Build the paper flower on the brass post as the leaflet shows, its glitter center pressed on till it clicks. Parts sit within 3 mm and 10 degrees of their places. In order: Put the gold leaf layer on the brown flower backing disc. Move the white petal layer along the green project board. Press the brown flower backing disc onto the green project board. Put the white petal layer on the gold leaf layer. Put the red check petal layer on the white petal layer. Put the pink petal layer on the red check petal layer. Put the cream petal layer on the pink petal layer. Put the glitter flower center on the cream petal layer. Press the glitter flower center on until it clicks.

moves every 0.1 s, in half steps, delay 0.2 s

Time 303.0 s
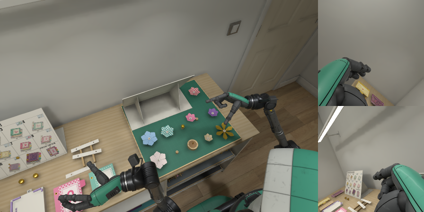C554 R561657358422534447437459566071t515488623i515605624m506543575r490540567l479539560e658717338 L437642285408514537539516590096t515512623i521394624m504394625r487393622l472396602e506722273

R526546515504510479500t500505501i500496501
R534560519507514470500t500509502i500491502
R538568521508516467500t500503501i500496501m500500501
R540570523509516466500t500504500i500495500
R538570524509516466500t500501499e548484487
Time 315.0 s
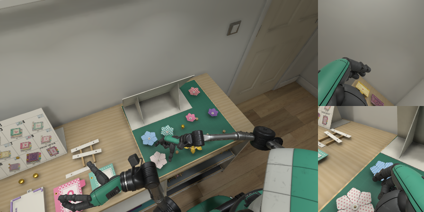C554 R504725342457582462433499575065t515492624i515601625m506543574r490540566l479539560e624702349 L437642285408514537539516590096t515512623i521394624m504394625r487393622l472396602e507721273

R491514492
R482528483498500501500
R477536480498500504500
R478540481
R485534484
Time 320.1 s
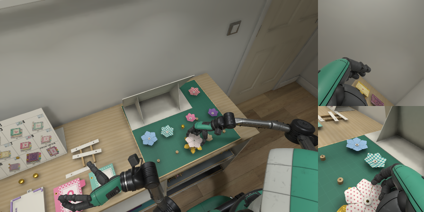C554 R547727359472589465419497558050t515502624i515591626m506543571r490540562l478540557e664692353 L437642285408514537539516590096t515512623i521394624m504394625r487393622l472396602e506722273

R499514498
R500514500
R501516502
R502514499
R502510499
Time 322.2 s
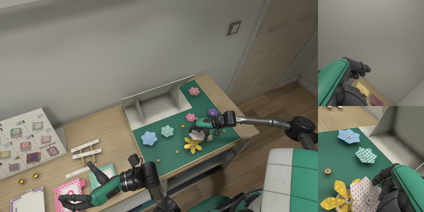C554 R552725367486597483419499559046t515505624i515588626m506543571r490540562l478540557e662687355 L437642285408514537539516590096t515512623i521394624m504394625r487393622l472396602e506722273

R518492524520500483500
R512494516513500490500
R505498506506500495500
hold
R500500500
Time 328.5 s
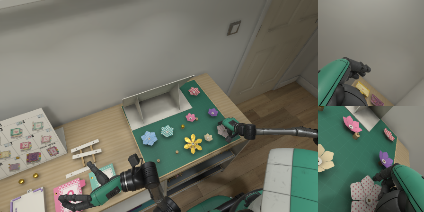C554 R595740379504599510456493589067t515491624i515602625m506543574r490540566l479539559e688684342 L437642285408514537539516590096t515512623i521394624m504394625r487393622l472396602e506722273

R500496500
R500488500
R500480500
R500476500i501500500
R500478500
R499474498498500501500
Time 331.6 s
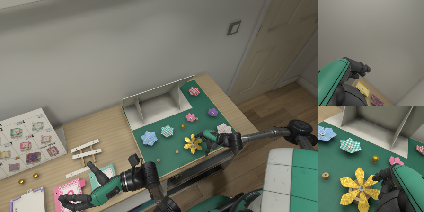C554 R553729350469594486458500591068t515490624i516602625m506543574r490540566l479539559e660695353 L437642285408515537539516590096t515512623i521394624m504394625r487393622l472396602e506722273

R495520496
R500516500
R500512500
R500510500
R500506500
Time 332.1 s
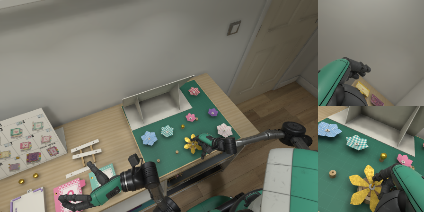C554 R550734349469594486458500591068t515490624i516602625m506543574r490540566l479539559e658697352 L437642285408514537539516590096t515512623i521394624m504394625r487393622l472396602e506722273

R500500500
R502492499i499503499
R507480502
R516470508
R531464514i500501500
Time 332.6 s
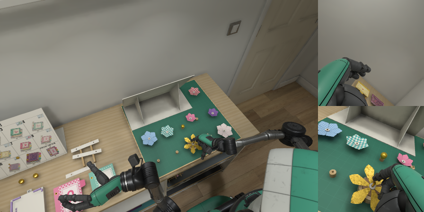C554 R551733349469594486459500591069t515490624i515604624m506543574r490540566l479539559e658697353 L437642285408514537539516590096t515512623i521394624m504394625r487393622l472396602e506722273

R543464520i500499500
R542472519
R530482513
hold
R503496500
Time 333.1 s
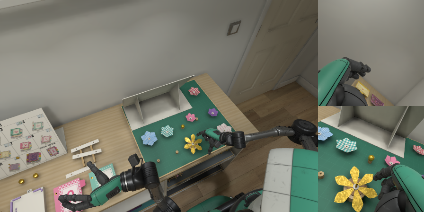C554 R560725353469594486459500591069t515490624i515604624m506543574r490540566l479539559e668691352 L437642285408514537539516590096t515512623i521394624m504394625r487393622l472396602e506722273

R500498500
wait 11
R500500500
hold
hold
hold
hold
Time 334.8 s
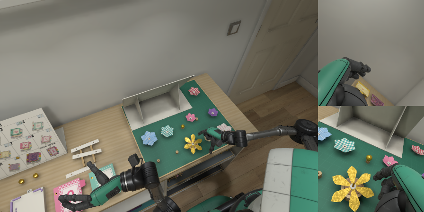C554 R560725353469594486458500591069t515490624i515604624m506543574r490540566l479539559e668691352 L437642285408514537539516590096t515512623i521394624m504394625r487393622l472396602e506722273

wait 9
R498500501t500507501i500490502
R496500501498500501500t500513501i500485502
R494500502500498503500t500513501i500485501
R490500503498498504500t500510500i500490500
R488500504498498504500t500509499i500491499
R488500504498496504500t500510500i500490500
R488500504498496504500t500510500i500489500
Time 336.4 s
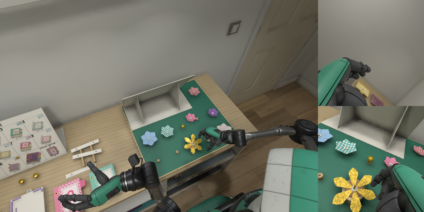C554 R558725354467593484457500590042t515507625i515584626m506543574r490540566l479539559e667691352 L437642285408514537539516590096t515512623i521394624m504394625r487393622l472396602e506722273

R488500504t500511500i500488500
R488500504498498504500t500509500i500488500
R488500504498496504500t500509500i500494500
R488500504498496504500t500510500i500494500
R488500504498496504500t500502499i500495499
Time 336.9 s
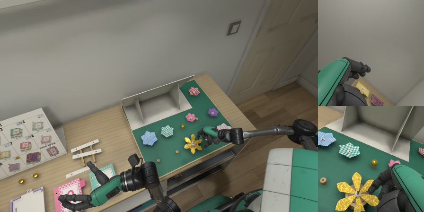C554 R554725355465592482455501589019t515521625i515568626m506543574r490540566l479539559e666692352 L437642285408514537539516590096t515512623i521394624m504394625r487393622l472396602e506722273

R488500504t501506498i501489498m500500498r500500498l500500498
R487500502498498504500t500503500i500499500m500501500r499500500l500500501
R487500502498496504500t500504500i500498500l500501500
R488500504498496504500t499498501i499504501m500500501r500500501l500500501
R488500504498496504500t500500501
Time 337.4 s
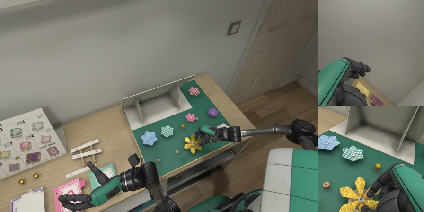C554 R551725356463590479452501588009t515529624i516562625m506544574r490540566l479539559e665693352 L437642285408514537539516590096t515512623i521394624m504394625r487393622l472396602e506722273

R488500504498498504500
R488500504498498504500t500501500
R490502503500498503500
R491506502500498503500
R493512500500498503500
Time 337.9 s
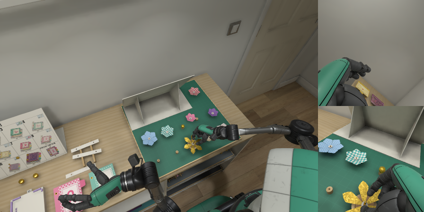C554 R548725357460589477450500586009t515529625i515563625m506544574r490540566l479539560e664693353 L437642285408514537539516590096t515512623i521394624m504394625r487393622l472396602e506722273

R497516500
R500518500
R500520500
R500520500t500503500i500497500
R500514500t500506500i501495500
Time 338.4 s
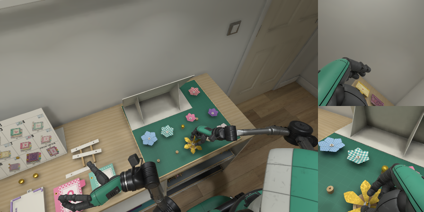C554 R547730357459588476449500586009t515529625i515563625m506544574r490540566l479539560e663695352 L437642285408514537539516590096t515512623i521394624m504394625r487393622l472396602e506722273

R500508500i501495500
Rt500505500i501494500
Rt500505500i500495500
Rt500505500i500495500
Rt500505500i501494500
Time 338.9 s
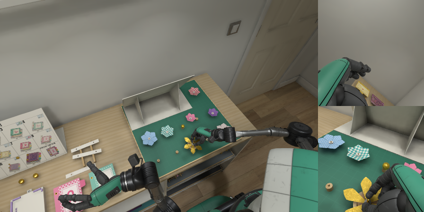C554 R547732357459588476449500586000t515536625i516556626m506543574r490540566l479539560e664696351 L437642285408514537539516590096t515512623i521394624m504394625r487393622l472396602e506722273

Rt500503499i501497499
Rt500507497i501493497m500500499r500500499l500500499
Rt501511495i502489495m500500497r500500497l501500497
Ri502488496
Rt502511496i502489496m500500497r500500497l501501497
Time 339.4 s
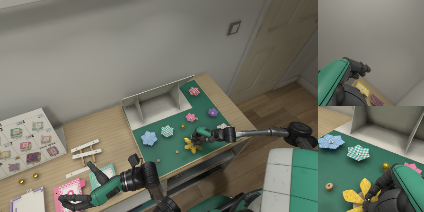C554 R547732357459588476449500586000t515539624i517554625m506544573r490540565l479539558e664696351 L437642285408514537539516590096t515512623i521394624m504394625r487393622l472396602e506722273

Rt501506499i500493498m500500497r500500497l501500497
Rt502504499i500496498m500500497l500500498
R500500500499502498500m500500497r500500497l500500498
R500498500500502497500m500500497r500501498
R499496498501506494500m500501498l500501499
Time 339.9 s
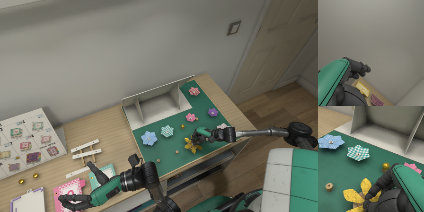C554 R547732357460588476449500586000t515539624i516553625m506544568r491540560l479540554e663696351 L437642285408514537539516590096t515512623i521394624m504394625r487393622l472396602e506722273

R499496498498508491500
R499498498498508491500
R499498498500508493500
R499500498501506494500
R499502498
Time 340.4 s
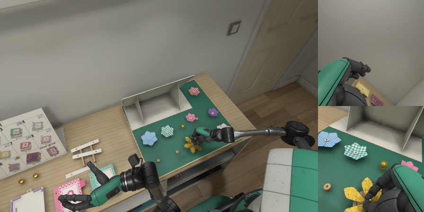C554 R547732357464591478455504589000t515539624i517554625m506545566r491541559l479540553e660696353 L437642285408514537539516590096t515512623i521394624m504394625r487393622l472396602e506722273

R500504500
R500504500
R500504500
R500504500
hold
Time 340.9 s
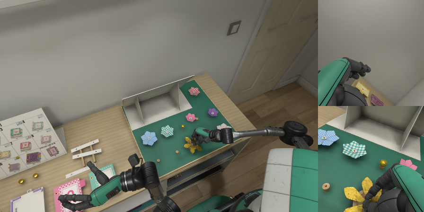C554 R546733357465591479456504590000t515539624i517553625m506545566r491541559l479540553e659696353 L437642285408514537539516590096t515512623i521394624m504394625r487393622l472396602e506722273

hold
hold
R502502499500498500500
R500502500500496500500
R500500500499492498500i501494498r499501500
R500500500500490500500t501506499i501492498m500500499r499501499l500501499
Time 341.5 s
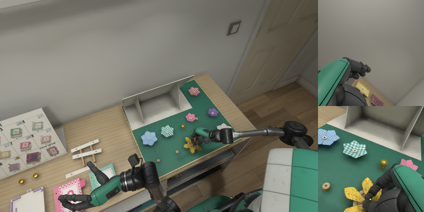C554 R546733357465591478455504589000t516540624i517554625m506545566r491541559l479540553e659696353 L437642285408514537539516590096t515512623i521394624m504394625r487393622l472396602e506722273

R500500500500490500500t501507498i501491497m500500498r499501498
Rt501508497i502490496r500501498l500501498
R500500500t501509497i502489496m500500498r500501498
Rt500510496i502490496
Rt499505498i500495498r500501499
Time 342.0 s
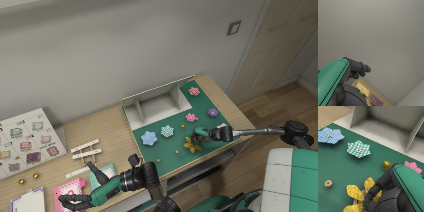C554 R546733357467591476449504586000t516542623i517550624m506545564r490542557l478542552e659695353 L437642285408514537539516590096t515512623i521394624m504394625r487393622l472396602e506722273

Rt499502499i500497499
Rm500500501r500500501l500500501
R500500500500498500500t500498500i500502500m500500502l501499502
Rt500492501i499509501m500499507r500498506l501499503
Rt499488501i498514501m500499505r500499505l500499504
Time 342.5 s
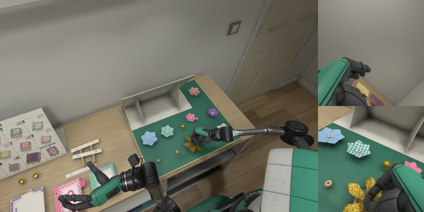C554 R546733357467591476449504586000t516542623i517550624m506545564r490543557l478542552e659695353 L437642285408514537539516590096t515512623i521394624m504394625r487393622l472396602e506722273

Ri498513501m500499507r500498507l501498506
Rt500494501m500500505r500499505l500499505
Ri499503501m500499503r500499503l501499503
Rm500500502r500500501l500500501
Ri500499500
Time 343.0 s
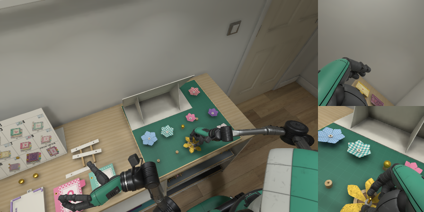C554 R546733357467591476449504586009t515530624i515564625m506543573r490540566l479539559e659695353 L437642285408514537539516590096t515512623i521394624m504394625r487393622l472396602e506722273

hold
hold
hold
R500498500503504498500
R500498500505506494500
R499496498509510488500
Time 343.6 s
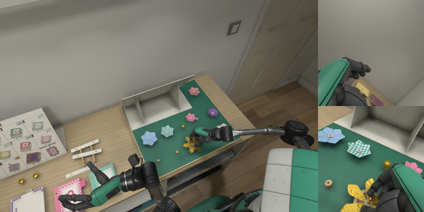C554 R546733357467591476449504586009t515529625i515564625m506543574r490540566l479539559e659695353 L437642285408514537539516590096t515512623i521394624m504394625r487393622l472396602e506722273

R499494498511514482500
R499494496514516479500
R498494497514518479500
R499496498512514483500
R499496498507508490500
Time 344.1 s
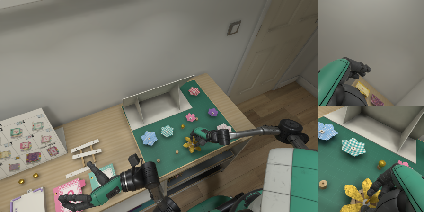C554 R546733358478597488459502591009t515529625i515564625m506543574r490540566l479539559e649694355 L437642285408514537539516590096t515512623i521394624m504394625r487393622l472396602e506722273

R500498500504504495500
hold
hold
hold
Rt500506500i501495500
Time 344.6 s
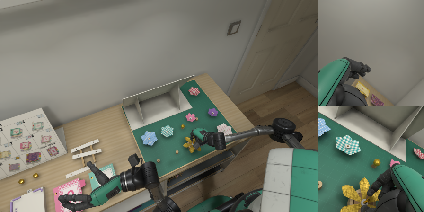C554 R546732358484598494465500594009t515529625i515564625m506543574r490540566l479539559e646694356 L437642285408514537539516590096t515512623i521394624m504394625r487393622l472396602e506722273

R502500499
Rt500506500i500495500
Rt500506500i500495500
R501500502t500505500i500495500
Rt500505500i501494500
R500500500t500502499i500498499
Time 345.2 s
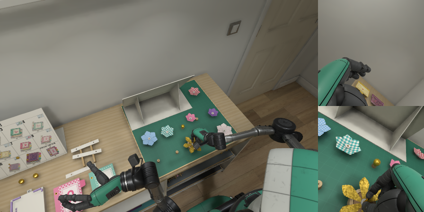C554 R547732358484598494465500594000t515538625i516556626m506543574r490540566l479539559e646694356 L437642285408514537539516590096t515512623i521394624m504394625r487393622l472396602e506722273

Rt500505498i501495498m500500498r500500499l500500499
Rm500500497r500500497l500500497
Rt500507498i501494498m500500497
Rm500500497r500500497
Rm500500497r500501498l501501498
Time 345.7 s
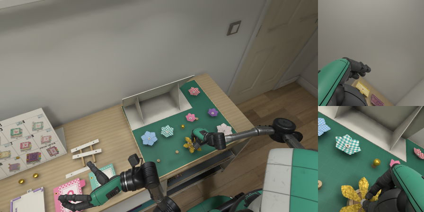C554 R547732358484598494465500594000t515539624i516555626m506543572r490540563l478539557e646694356 L437642285408514537539516590096t515512623i521394624m504394625r487393622l472396602e506722273

hold
hold
R500500500500496500500
R500500500500494500500
R500500500500488500500
R501500502500484500500
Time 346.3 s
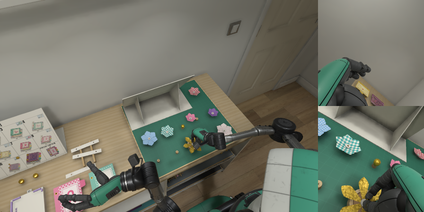C554 R546733358484598493463500593000t515539624i516555626m506543569r490541561l479540555e646694356 L437642285408514537539516590096t515512623i521394624m504394625r487393622l472396602e506722273

R501500502500482500500
R500498500500482500500
R500500500500486500500
R500500500500492500500
R500500500500496500500
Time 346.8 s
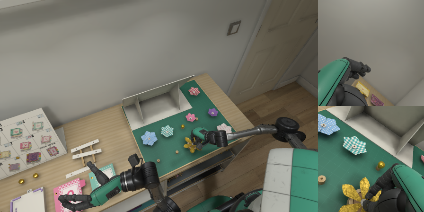C554 R547732358485598491450500587000t515539624i516555626m506543569r490541561l479540555e650692356 L437642285408514537539516590096t515512623i521394624m504394625r487393622l472396602e506722273

Rt501504499i501495499m500500499r500500499
Rt500501500i500498500m500500499r500500499
Rt500499500i500501500m500500501r500500501
Rt500499500m500500501r500500501
Rt500498500i500502500
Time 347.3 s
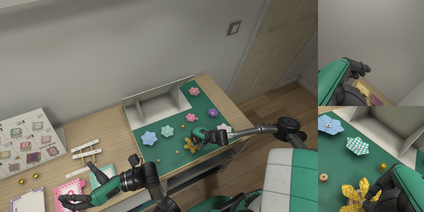C554 R547732358485598491448500585000t515538625i516556626m506543568r490541561l479540555e650692356 L437642285408514537539516590096t515512623i521394624m504394625r487393622l472396602e506722273

Rt500498500i500503500
Rt500494500i499506500l500500501
Rt500492500i499507500m500500502r500500502l500500502
hold
Rm500500502l500500502
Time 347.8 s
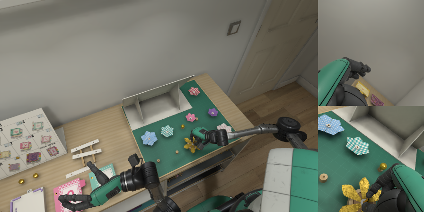C554 R547732358485598491448500585005t515533625i516562626m506544570r491541562l479540556e650692356 L437642285408514537539516590096t515512623i521394624m504394625r487393622l472396602e506722273

Rm500500502r499500502
Rm500500502l500500502
Rm500500502r500500502
Rl500499501
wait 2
R500486500
R500476500t500499500i500501500
R502474499t500497500i500503500
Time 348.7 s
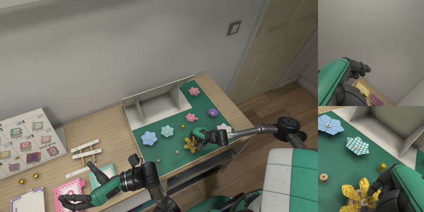C554 R547732358485599491448500585010t515529625i515564626m507543574r490541566l478539559e650692356 L437642285408514537539516590096t515512623i521394624m504394625r487393622l472396602e506722273

R504478502t500499500i500501500
R516478508500500503500t501495500i500506500
R532480516498502504500t501500500i500501500
R551488521495502506500t500494499i500506499
R563496527496502508500t500499499i500500499
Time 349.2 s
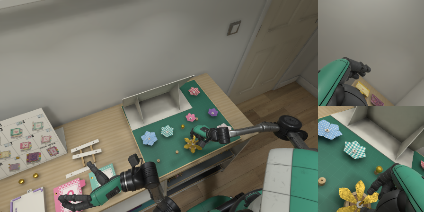C554 R549726359484598491448499586016t515525625i515568626m507544574r490541566l478539559e654689357 L437642285408514537539516590096t515512623i521394624m504394625r487393622l472396602e506722273

R568500531496504508500t500494500i500506500
R568500531496504508500t500498500i500502500
R568500531496504508500t500492500i500508500
R568500531496502508500t500488500i500511500
R568500531494502509500t500484500i500516500
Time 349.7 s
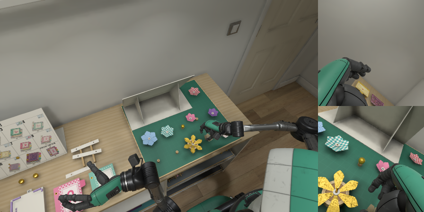C554 R565725366477597488451499587023t515521624i515573625m507544574r490541566l478539559e675686351 L437642285408514537539516590096t515512623i521394624m504394625r487393622l472396602e506722273

R568500531494504509500t500483500i500517500
R568500531495504506500t500482500i500514500
R568500531495502506500i500512500
R568500531496502508500
R570500530496504508500
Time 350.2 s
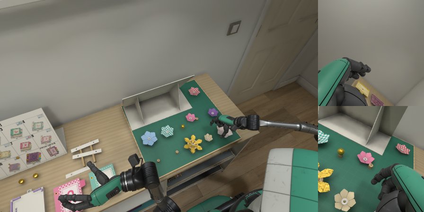C554 R582725374470594485453499589059t515496625i515597626m507544574r490541566l478539559e693678340 L437642285408514537539516590096t515512623i521394624m504394625r487393622l472396602e506722273

R567500529496504508500
R562500526496502508500
R546500521496502505500
R530500513497502502500
R515500506
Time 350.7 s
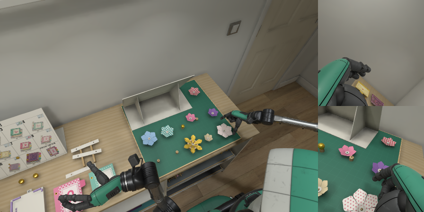C554 R599725381462591483456499590065t515492624i515601625m507544574r490541566l478539559e703670329 L437642285408514537539516590096t515512623i521394624m504394625r487393622l472396602e506722273

hold
hold
hold
R495506496
R489514496500500503500
R481528492
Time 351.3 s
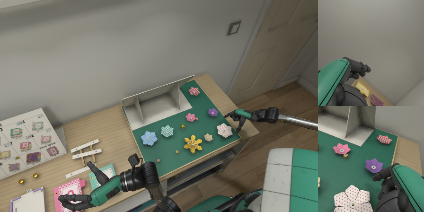C554 R601725382462591482457499590065t515492624i515601625m507544574r490541566l478539559e703670328 L437642285408514537539516590096t515512623i521394624m504394625r487393622l472396602e506722273

R474536489
R474540489498502501500
R481534492
R492528496
R499522498t500502500i500496500
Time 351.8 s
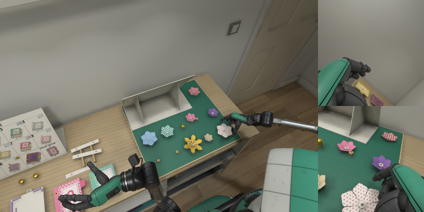C554 R596733380460590481457500590065t515492624i515601625m507544574r490541566l478539559e701674332 L437642285408515537539516590096t515512623i521394624m504394625r487393622l472396602e506722273

R500514500t500508500i500490500
R499508498t500511500i500489500
Rt500509500i500495500
Rt500504500i500497500
R500500500t500501500i500495500
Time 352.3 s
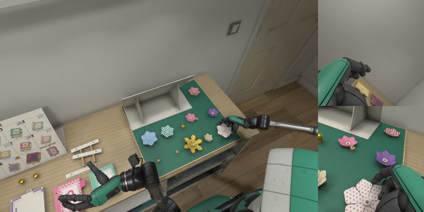C554 R595737380460590482457500590051t515501625i515591625m507544574r490541566l478539559e700676332 L437642285408514537539516590096t515512623i521394624m504394625r487393622l472396602e506722273

Rm500500498r500500498l501500499
Rt500502500i500496500l501500498
Ri500498500m500500497r500500497
hold
hold
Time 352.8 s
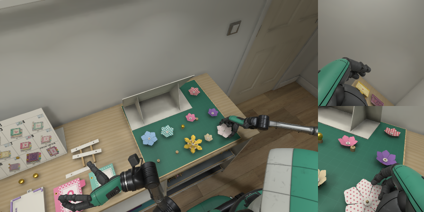C554 R595737380460590482457500590051t515501624i515590625m507544571r490541563l479539557e700676332 L437642285408514537539516590096t515512623i521394624m504394625r487393622l472396602e506722273

R500490500
R500482500
R499478498
R496480495500502500500
R482476486500512500500
R468470474500520500500
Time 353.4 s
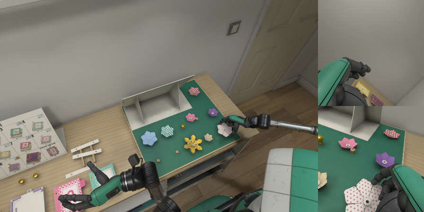C554 R595734379460590482457500591051t515501624i515590625m507544571r490541563l479539557e700675332 L437642285408514537539516590096t515512623i521394624m504394625r487393622l472396602e506722273

R449472459502530499500e472518529
R436478448502536499500
R425480441502538499500
R425486437500538497500
R425486437500538497500
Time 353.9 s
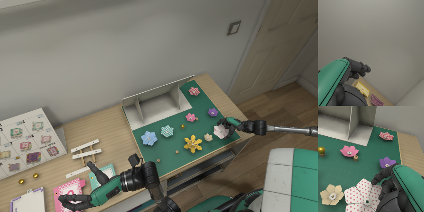C554 R584728370458590491479500598051t515501624i515590625m507544571r490541563l479539557e691682340 L437642285408514537539516590096t515512623i521394624m504394625r487393622l472396602e507721273

R429488439502534499500
R444490452502526499500
R463494468500518497500e422518526
R482498483
hold
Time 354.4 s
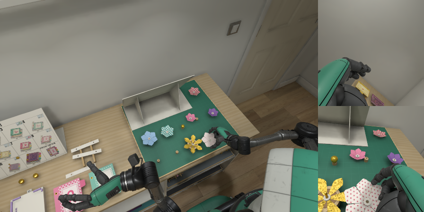C554 R567725357458591504508499600051t515501624i515590625m507544571r490541563l479539557e665695351 L437642285408515537539516590096t515512623i521394624m504394625r487393622l472396602e507721273

hold
hold
R490500500
R478502501e476492511
R461502502500500497500e457482520
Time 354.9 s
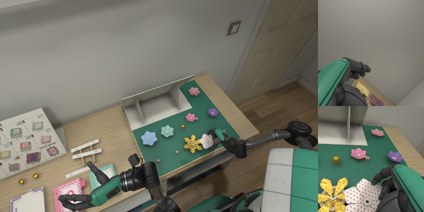C554 R566725356459591505510499599051t515501624i515590625m507544571r490541563l479539557e662695352 L437642285408514537539516590096t515512623i521394624m504394625r487393622l472396602e506721273

R448502504e441478522
R440502503500502497500e430470523
R440506503e431464522
R448504504499500498500e442462516
R460506503499500498500e457470510
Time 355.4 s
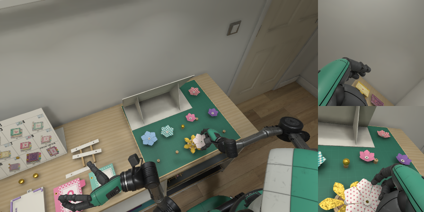C554 R554727357461592505511499599051t515501624i515590625m507544571r490541563l479539557e647688358 L437642285408514537539516590096t515512623i521394624m504394625r487393622l472396602e506722273

R478508501e475484504
R492512499
R500514500
R500514500
R500516500
